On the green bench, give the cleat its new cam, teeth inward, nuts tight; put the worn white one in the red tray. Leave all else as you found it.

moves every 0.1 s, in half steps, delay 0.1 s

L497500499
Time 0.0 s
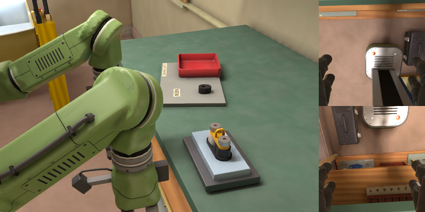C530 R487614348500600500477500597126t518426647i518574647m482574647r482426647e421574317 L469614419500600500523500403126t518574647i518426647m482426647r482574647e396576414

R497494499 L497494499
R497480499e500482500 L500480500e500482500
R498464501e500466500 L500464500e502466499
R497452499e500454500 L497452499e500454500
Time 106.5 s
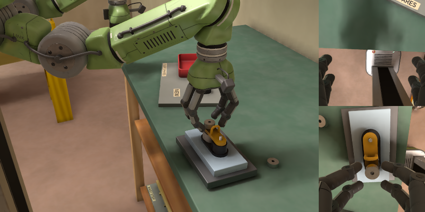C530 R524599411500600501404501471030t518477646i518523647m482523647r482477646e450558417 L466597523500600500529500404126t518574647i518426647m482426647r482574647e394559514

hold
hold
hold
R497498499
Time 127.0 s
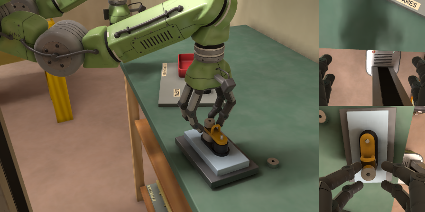C530 R521600413500600500407500462032t518476647i518523646m482523646r482477646e447558418 L466597523500600500529500404126t518574647i518426647m482426647r482574647e394559514

R516498519
R527500482
R522500455
R502500460
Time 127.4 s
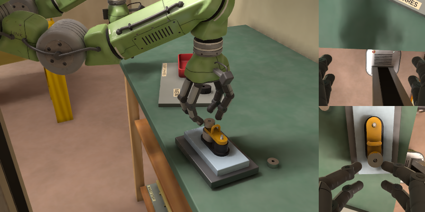C530 R525600412500600500407500463032t518477647i518525647m482523646r482477646e451557417 L466598524500600500529500404126t518574647i518426647m482426647r482574647e394559514

R480498482
R468496516
R472496544
R496498541
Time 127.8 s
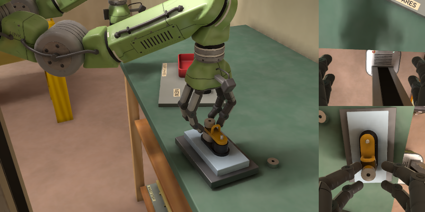C530 R522599411500600500407500462033t518475647i518524647m482523646r482477646e447558418 L466597523500600500529500404126t518574647i518426647m482426647r482574647e394559514

R518500519
R527500482
R522500455
R500500461
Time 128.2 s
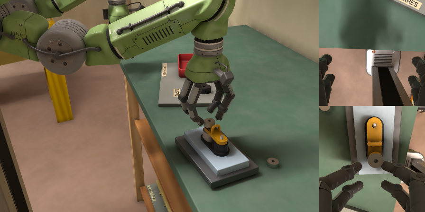C530 R525599412500600500407500463033t518477647i518525647m482523646r482477646e452557417 L466598524500600500529500404126t518574647i518426647m482426647r482574647e394559514

R478498483
R468496516
R472496544
R495498542
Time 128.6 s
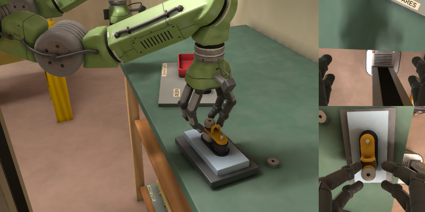C530 R522599411500600500407500462032t518475647i518524647m482523646r482477646e447558418 L466597523500600500529500404126t518574647i518426647m482426647r482574647e394559513

R518500519
R527500482
R522500455
R507500461
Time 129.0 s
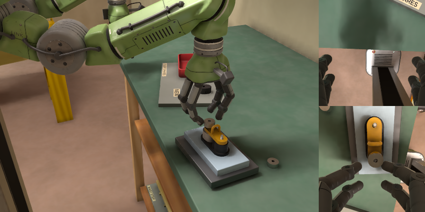C530 R525599412500600500407500463033t518477647i518525647m482523646r482477646e451557417 L466598524500600500529500404126t518574647i518426647m482426647r482574647e394559514

R491500484
R482500508
R484498524
R491498519
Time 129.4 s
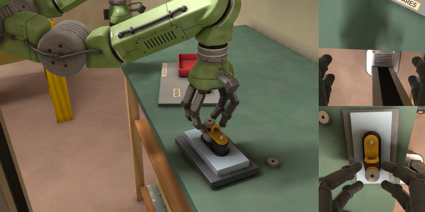C530 R523600411500600500407500463031t518477647i518523647m482523646r482477646e449558417 L466597523500600500529500404126t518574647i518426647m482426647r482574647e394559514

hold
hold
hold
hold
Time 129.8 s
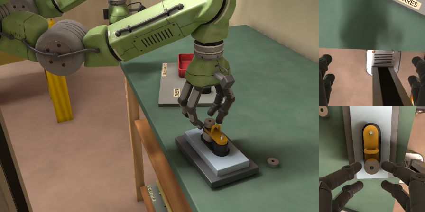C530 R523600412500600500407500462031t518477647i518523647m482523646r482477646e449558418 L466598524500600500529500404126t518574647i518426647m482426647r482574647e394559514

R496498500
Rt500505500i500495500m500496500r500505500
R496498500
Rt500505500i500495500
